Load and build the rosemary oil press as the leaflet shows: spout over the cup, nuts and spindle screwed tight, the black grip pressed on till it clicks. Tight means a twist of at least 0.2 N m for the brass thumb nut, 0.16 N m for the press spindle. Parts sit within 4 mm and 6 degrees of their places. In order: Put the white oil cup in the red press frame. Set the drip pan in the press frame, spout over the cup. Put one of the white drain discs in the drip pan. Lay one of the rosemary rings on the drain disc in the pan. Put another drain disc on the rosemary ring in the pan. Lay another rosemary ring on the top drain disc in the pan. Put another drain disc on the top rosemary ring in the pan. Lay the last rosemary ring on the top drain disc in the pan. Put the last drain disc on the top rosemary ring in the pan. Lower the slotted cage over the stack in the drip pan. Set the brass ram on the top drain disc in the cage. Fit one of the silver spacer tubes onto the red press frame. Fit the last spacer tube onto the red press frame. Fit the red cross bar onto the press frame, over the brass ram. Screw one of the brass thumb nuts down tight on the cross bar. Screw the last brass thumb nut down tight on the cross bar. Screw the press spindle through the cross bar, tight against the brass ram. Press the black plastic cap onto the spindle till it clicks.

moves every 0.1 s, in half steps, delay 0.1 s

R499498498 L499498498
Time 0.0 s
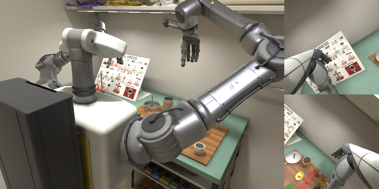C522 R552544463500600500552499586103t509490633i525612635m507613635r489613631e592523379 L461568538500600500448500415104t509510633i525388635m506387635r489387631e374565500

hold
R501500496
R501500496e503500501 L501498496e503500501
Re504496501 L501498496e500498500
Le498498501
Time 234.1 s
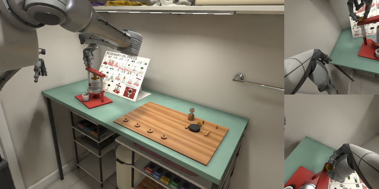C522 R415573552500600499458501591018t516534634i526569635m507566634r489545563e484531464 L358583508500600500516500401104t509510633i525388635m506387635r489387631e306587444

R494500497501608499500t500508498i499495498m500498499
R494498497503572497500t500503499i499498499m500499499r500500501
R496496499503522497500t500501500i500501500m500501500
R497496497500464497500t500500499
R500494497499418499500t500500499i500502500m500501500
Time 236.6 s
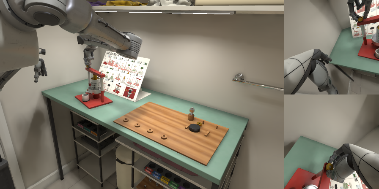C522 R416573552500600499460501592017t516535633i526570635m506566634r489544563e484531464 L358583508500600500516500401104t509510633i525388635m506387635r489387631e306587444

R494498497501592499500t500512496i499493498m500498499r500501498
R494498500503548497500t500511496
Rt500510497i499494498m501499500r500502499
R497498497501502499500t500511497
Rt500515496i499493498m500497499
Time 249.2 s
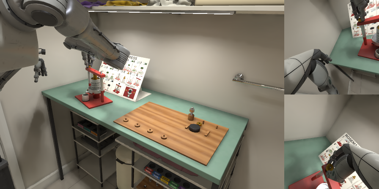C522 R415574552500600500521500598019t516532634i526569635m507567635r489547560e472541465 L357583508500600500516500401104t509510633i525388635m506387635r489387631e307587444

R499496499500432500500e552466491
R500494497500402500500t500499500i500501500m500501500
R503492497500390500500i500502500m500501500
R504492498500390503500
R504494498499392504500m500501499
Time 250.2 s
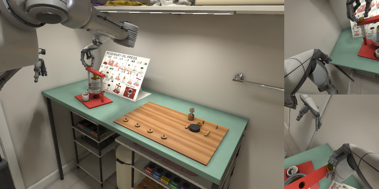C522 R415573552501600501400501506025t515530634i526572635m507571634r489547560e474515477 L357583508500600500516500401104t509510633i525388635m506387635r489387631e306587444

R497500494497446500500t500501500m500502501
R498500493497500500500t501508498i500497499m500499500r500498507
R503500494499556499500t501515496i499493498m500494498r500501499
R505500494499594499500t502523492i499489497m499490496r500500497
R504498493500608500500t502521493r500500497
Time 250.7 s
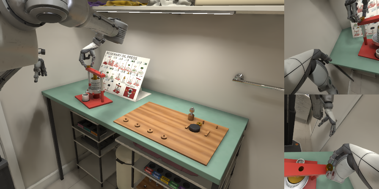C522 R415574553501600500400501490020t516533634i526569635m507570634r489543570e472515478 L357583508500600499516499401104t509510633i525388635m506387635r489387631e306587444

R500500492501608501500t501520493i498489497r500500497e566542444
R494500492501604501500t501519494i498488496m500494498r500500497e535562451
R493498493501606501500t501518494r500500497e507572460
R494498495501608501500t501518494i498489497m501495499r500501497e481574474
R493498496503610500500t501517494i498490497m500496499r500501497
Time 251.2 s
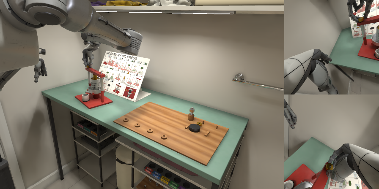C522 R416574552501600499444502583017t516535634i526569635m506567633r489544564e485531464 L358583508500600500516500401104t509510633i525388635m506387635r489387631e306587444

R491498497504612498500t501516495i498491498m500497499
R493498499503604497500t500512496i499493498m500498499
R493498499501562499500t500504499i500498500m500499500r500500501
R494496500501512499500t500501500i500501500m501500500
R497496500501454499500t500501500m500501500
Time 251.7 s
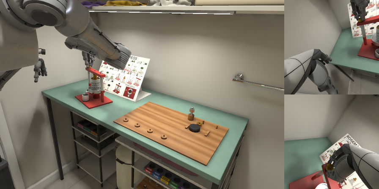C522 R415574552500600500518500598018t516533634i525569635m506567634r489545562e472541465 L357583508500600500516500401104t509510633i525388635m506387635r489387631e306587444

R499494499500412500500t500501500i500502500e565454492
R500494497500394500500t500501500i500502500m500501500
R503492497500390500500t500501499i500501500
R504494498500392503500i500499500m500500499
R503494500499392504500
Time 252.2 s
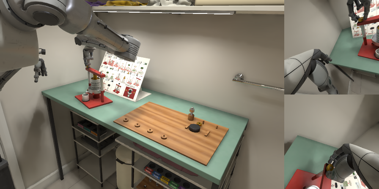C522 R415573552502600500440501580023t515531634i525572635m507570634r489545563e486525466 L358583508500600500516500401104t509510633i525388635m506387635r489387631e306587444

R501496501499394501500
R500496500499394501500
R499496499499392501500
R497498497497394503500t500499501i500501500m501503502r500499508
R497498494497428503500i500499500
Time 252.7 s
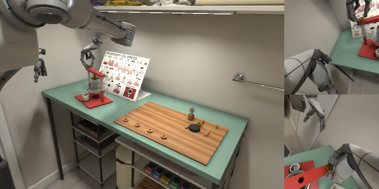C522 R415574553501600501400501495022t516532633i526572635m506570633r489544563e470515479 L357583508500600500516500401104t509510633i525388635m506387635r489387631e306587444

R498498493499476501500t500508498i499495499m500498500r500500505
R503500494499534499500t502518494i499490497m500492497r500501498
R504500496499582499500t502523492i499489497m499489496r500500497
R503500494500604500500t502521493m500493497r500500497
R501500493500608500500t501519494i498488497m500495498r500500497
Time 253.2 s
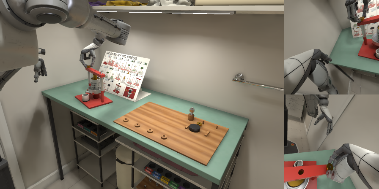C522 R415574553501600500401501512017t516535633i526570635m506567633r489544567e480517473 L358583508500600500516500401104t509510633i525388635m506387635r489387631e306587444

R497500494501608501500t501518494e547554448
R494500495501610501500t501517494r500501497
R494498495503610500500t501516495i498489497m500496499r500501497e488582466
R496500496503612500500t501515495i498490497m500497499e461578483
R494500497503612500500t501514496i498491497r500501497
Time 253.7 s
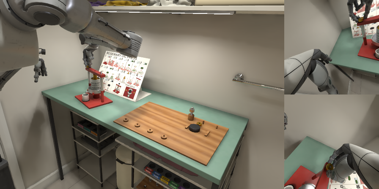C522 R416574552500600499457501590017t516535633i526570635m507567633r489545563e483534463 L358583508500600500516500401104t509510633i525388635m506387635r489387631e306587444

R494500497501610499500t500513496m500498499
R494498500503580497500t500512497i498492498
R494498500501536496500t500512497m500499500r500501499
Rt501513496i499493498
Rt501513496
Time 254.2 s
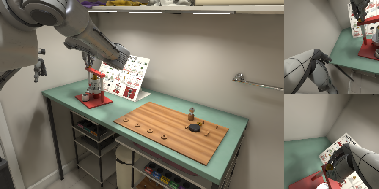C522 R415574552500600500522500598018t516533634i525569635m507567634r489546560e471542465 L357583508500600500516500401104t509510633i525388635m506387635r489387631e306587444

R500498497500500500500t500512496i499494498
Rt500512496
Rt500511497i499493498
Rt500511497
Rt500511497
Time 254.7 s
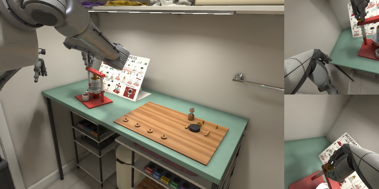C522 R415574552500600500522500598018t516534634i526569635m507567634r489547560e471542465 L357583508500600500516500401104t509510633i525388635m506387635r489387631e306587444

R497498500500498500500t500506498i499497499
R496498502500494500500t500501500i499500500m500499500
R496496502500468500500t500499500i500501500m500501500
R496496499500428500500
R500494497500400500500i500502500m500502500
R503492497500390503500t500501500i500501500
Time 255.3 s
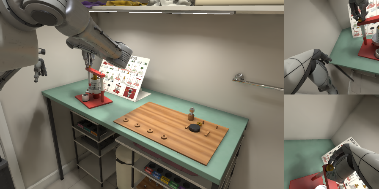C522 R414574552501600499495501600022t515531634i525570635m507569634r489547560e476539464 L357583508500600500516500401104t509510633i525388635m506387635r489387631e306587444

R504492498500390503500
R504494498500394503500t500502499
R503496500500396503500
R501496501499394501500
R500496500499394501500
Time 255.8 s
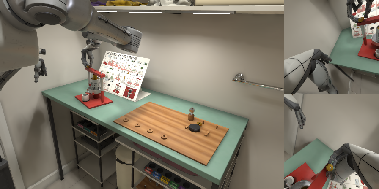C522 R415574552502600501409501542022t515531633i525571635m507570634r489547560e482519471 L358583508500600500516500401104t509510633i525388635m506387635r489387631e306587444

R497498497497390503500
R497500494497406503500t500500501i500501500m500500501r500497511
Ri500499500m500501501
R500498494499506499500t500509498i499496499m500497499r500498507
R503500494499560499500t501518494i499491498m500493497r500501498
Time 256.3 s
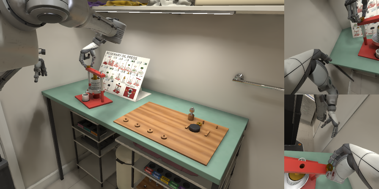C522 R415574553499600501404500474024t515531634i526572635m507570635r489544568e466514481 L357583508500600500516500401104t509510633i525388635m506387635r489387631e306587444

R504500493499596499500t502521492i499490497m500491496r500500497
R501500493500608500500t502521493i499490497m500492497r500500497
R497500492501606501500t501519494r500500497e562540446
R494498492501608501500t501518494e533562451
R493498493501610501500t501519494r500501497e502578460
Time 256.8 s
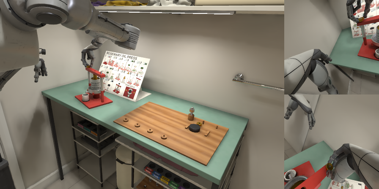C522 R416574553501600499418502557017t516534633i525569635m507567633r489544565e485524466 L358583508500600500516500401104t509510633i525388635m506387635r489387631e306587444

R493500493503610500500t501519494m499494498r500501497
R493500496503610500500t501518494
R491498497503612500500t501517494r500501498
R493498499501598499500t501512497i499494499m500497499
R492498500501554499500t500503500i500499500m500499500r500500501
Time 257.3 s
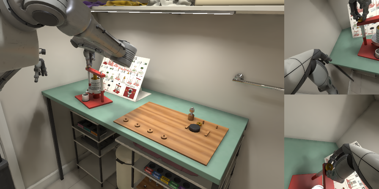C522 R416574552499600500505501600017t516534633i525569634m506566634r489546561e473541464 L358582508500600500516500401104t509510633i525388635m506387635r489387631e306587444

R493496499501500499500t500501500i500501500m500501500
R496496499500444497500t500501500
R499496499500406497500t500500499i500502500m501501500e566450494
R501494499500392500500
R503492497500390503500i500501500
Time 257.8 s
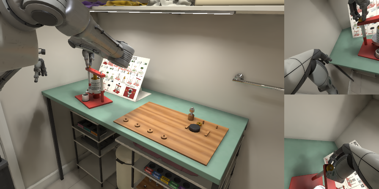C522 R414574552502600500472501596022t515531634i525570635m506569634r489545562e482533464 L357583508500600500516500401104t509510633i525388635m506387635r489387631e306587444

R504494498499392504500t500502499i500499500m500499499
R504494501499394504500i500498500
R501494501500396503500
R500496500500394503500
R497498497499392501500
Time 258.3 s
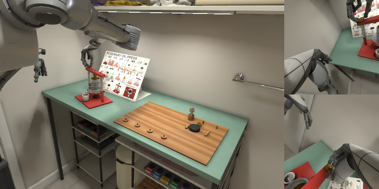C522 R415574552501600501404501530021t516531633i525570635m506568634r489545563e480518473 L357583508500600500516500401104t509510633i525388635m506387635r489387631e306587444

R497498494499398501500t500500501i500499500m500501501r500498509
R497498494499436501500t500508499i499495499m500498500r500498507
R500498494497488500500t501517495i499491497m500494498r500500502
R503500494497546497500t502520493i499490497m500492497r500500497
R503500494499588499500t501517495r500500497
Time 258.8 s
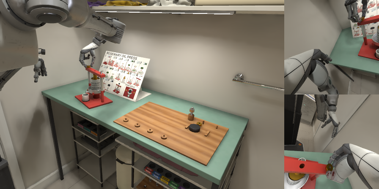C522 R415574553500600501402500480018t516533633i525569635m507566633r489544568e470516478 L357583508500600500516499401104t509510633i525388635m506387635r489387631e306587444

R503500494500606500500t501518494i498490497r500500497
R500500492501606501500t501519494i498489497m500494498r500501497e571534446
R497500492501608501500t501519494i498488497e541560448
R496500493501610501500t501519494r500501497e509578456
R494500495501610501500t501518494i498489497m500494498
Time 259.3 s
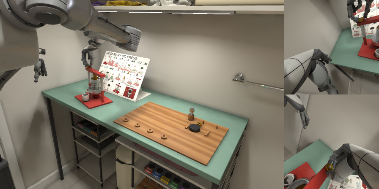C522 R415574552501600499427501568017t516534633i526569635m507566633r489545563e485528465 L358583508500600500516499401104t509510633i525388635m506387635r489387631e306587444

R494500495503610500500t501516495i498491497m500496499r500501498
R493500496501612499500t501514496i499492498m500497499r500501498
R493500499501608499500t500512497i499493498
R493500499501574499500t500511497m500498499
Rt500511497i499494498m500499500
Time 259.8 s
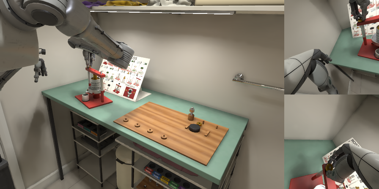C522 R415574552499600500516500599018t516533634i526568635m507566634r489546560e471542464 L358583508500600500516500401104t509510633i525388635m506387635r489387631e306587444

Rt500510497i499495499
Rt500510498
R500498497500500500500t500510498
Rt500510497
Rt500509497
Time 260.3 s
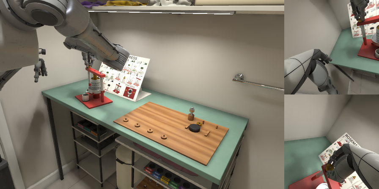C522 R415574552500600500521500598018t516533634i526569635m507566634r489546560e471542464 L358583508500600500516500401104t509510633i525388635m506387635r489387631e306587444

Rt500509497
R500498497t500509497
Rt500509497
Rt500509497
Rt500509498
Rt500509498
R500498497t500509498
Rt500509498
Rt500509497
Rt500509497
R499498499500498500500t500506499i499497499
R497498500500496500500t500501500i500499500m500499500
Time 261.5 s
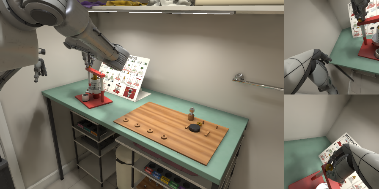C522 R415574552500600500521500598018t516533633i526569635m507566634r489546560e471542464 L357583508500600500516500401104t509510633i525388635m506387635r489387631e306587444

R496498499500478500500t500499500i500501500m500501500
R496498499500438500500
R497496497500404500500i500501500m500502500
R501494496501390501500t500499500i500502500m500501500
R503492497500390503500m500501500
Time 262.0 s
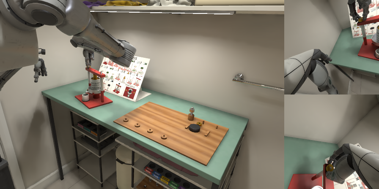C522 R415574552501600500470501595022t515531634i526570636m507569635r489546560e479538463 L357583508500600500516500401104t509510633i525388635m506387635r489387631e306587444

R504492498500390503500
R503494500500390503500m500500499
R500496500499390501500t500501500
R499496499497390503500
R497496497497388503500
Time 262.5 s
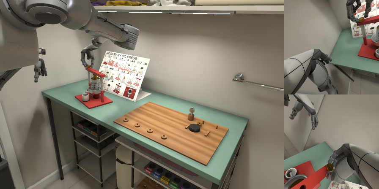C522 R415574552502600501401501515024t515531634i526572636m507570634r489546560e478518474 L357583508500600500516500401104t509510633i525388635m506387635r489387631e306587444

R496498496497406503500t500501501i500497500m500500502r500497512
R497498494499450501500t500501500i500498499m500502501r500497511
R500498494499506499500t501508498i499495499m500498500r500499508
R504500493499560499500t502517495i499492498m500494498r500501498
R505500494499596499500t502523492i499490497m500491496r500500497
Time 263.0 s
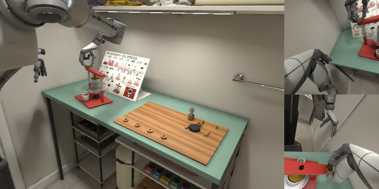C522 R415574553501600500400501492019t516533634i525569635m507568634r489544569e472517477 L357583508500600500516499401104t509510633i525388635m506387635r489387631e306587444

R503498494500608500500t502520494i499489497r500500497
R498500493501608501500t501518494i498488496m499493497r500500497e565536446
R497500494503608503500t501517495e532566448
R496498496503610500500t501515496m500495499r500500497
R496498496503612500500t501515496i498489497r500501497
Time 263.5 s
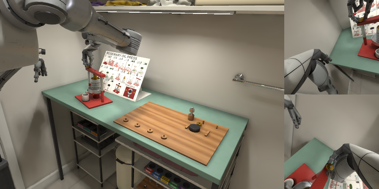C522 R415574552501600499439501579017t516534634i526569635m506566634r489544565e485529464 L357583508500600500516500401104t509510633i525388635m506387635r489387631e306586444

R494500497503612500500t500514496i498490497m500497499
R494500497503612500500t500512496i498493498m500498499r500501498
R496498499501598499500t500508498i499495499
R496498499503554497500t500502500i500499500m500499500r500500501
R496496499501500496500t500501500i501500500m500501500r500499501
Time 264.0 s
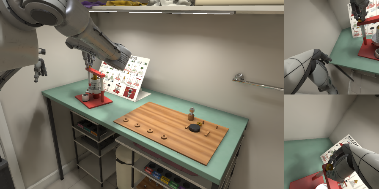C522 R415574552499600500517501599018t516533634i526569635m507567634r489545562e473542464 L357583508500600500516500401104t509510633i525388635m506387635r489387631e306586444

R499496499500444497500t500500499i500501500
R500494497500406500500i500502500m500501500
R503492497500392503500t500500499m500501500
R501492499500388503500t500499500i500502500
R503494500500390503500i500500499m501501500
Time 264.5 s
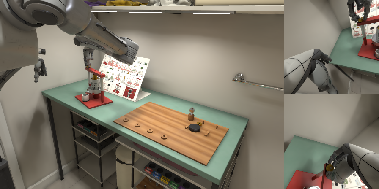C522 R415574552501600500444501583023t515531634i526571635m506569634r489544563e484531464 L358583508500600500516500401104t509510633i525388635m506387635r489387631e306586444

R503494500499390501500i500499500
R503496500499390501500
R500496500500388503500m500500499
R497496497499388504500
R496498496497402503500t500501501i499500500m500499501r500499509
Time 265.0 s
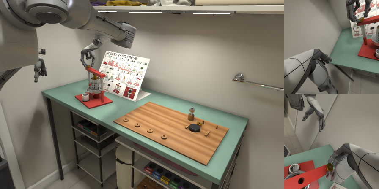C522 R415574553500600501400501496024t515530634i526572636m507570634r489544563e474517477 L357583508500600500516500401104t509510633i525388635m506387635r489387631e306586444

R497498494497446500500t500501500i499498499m500502501
R498498493499500499500t500507498i499496499m500498500r500500506
R503500494499556499500t501516495i499492498m499494498r500501498
R505500494499594499500t502523492i499489497m499490496r500500497
R504498493500608500500t502521493m499493497r500500497
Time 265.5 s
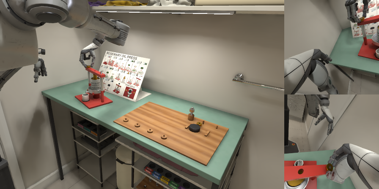C522 R415574553501600500400501510018t516534633i526569635m506567634r489544568e476518475 L358583508500600500516500401104t509510633i525388635m506387635r489387631e306586444

R498500493501608501500t501519494i498488497m500494498r500500497e568536446
R496500493501608501500t501518494i498487496r500500497e534564450
R496498496501608501500t501518494r500500497e502582458
R494500497503612500500t501518494i498488496r500501497
R494500497503612500500t501517495i497489497m500496498r500501497
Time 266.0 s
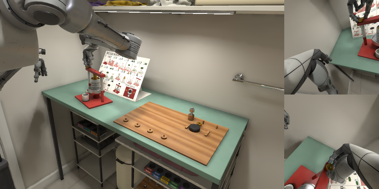C522 R415574552500600499454501589017t516534633i527568635m506566634r489544564e483533463 L358583508500600500516500401104t509510633i525388635m506387635r489387631e306587444

R494498497503612500500t501516495i497490497r500501497
R496498499503602497500t500515496m500497499r500501498
R494498500503562497500t500514496i498491497m500497499
R496498499501524499500t500514496m500498499r499502499
Rt500513496i499492498
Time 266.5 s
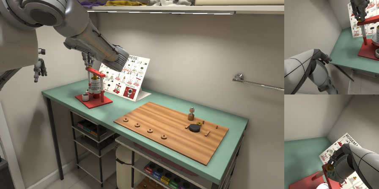C522 R415574552499600500521500598018t516533634i525568635m506567634r489546561e470544464 L357583508500600500516500401104t509510633i525388635m506387635r489387631e306587444

Rt500513496i499493498
Rt500509498i499495499m500499500
R497498500500496497500t500503500i499498500
R497496500499482499500t500499500i499500500m500501500r500499500
R499496499500444500500i500501500
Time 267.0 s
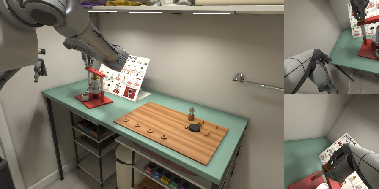C522 R415574552500600500516500599020t515532634i525569635m506567634r488547560e471543464 L357583508500600500516500401104t509510633i525388635m506387635r489387631e306587444

R500494497500408500500t500500499m500501500e570456489
R503494497500392500500t500500499i500502500m500501500
R504492498500390503500i500501500
R504494498499390504500
R503494500499390504500
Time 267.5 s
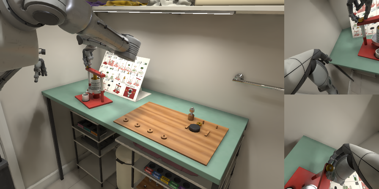C522 R415574552502600500437501578023t515531633i525570635m506570634r488546560e484531464 L358583508500600500516500401104t509510633i525388635m506387635r489387631e306587444

R501496501500390503500m500499499
R500496500500390503500
R497496497499390501500
R497496494499398501500i500498499
R497496494497436500500i500497499
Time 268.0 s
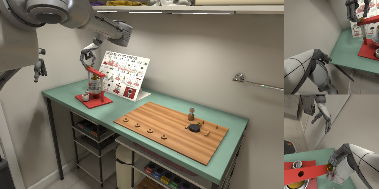C522 R415574553500600502402500481023t515531633i525571635m506569633r488546560e469515479 L357583508500600500516500401104t509510633i525388635m506387635r489387631e306587444

R500498494497476500500i500499499
R501498493
hold
R501498496t500503500m501501501r501498510
R500500497499504499500t501514497i499494499m501496499r501498508
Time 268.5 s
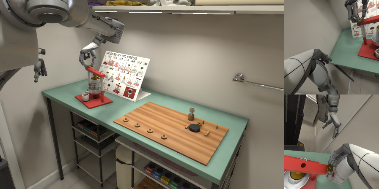C522 R415574552500600500404500471022t515531633i525570634m506569634r489545562e465514481 L358583508500600500516500401104t509510633i525388635m506387635r489387631e306587444

R500500497500512500500t502525492i499488497m500490497r500499504
R498500496500530500500t501520494i499491498m500492497r500500497
R500500494500544500500t502522492i499490497m499493497
R500500494501550501500t502525490i498489496m500492496r500501497
R498500496501552501500t502528489i498487496m500490496r500501497
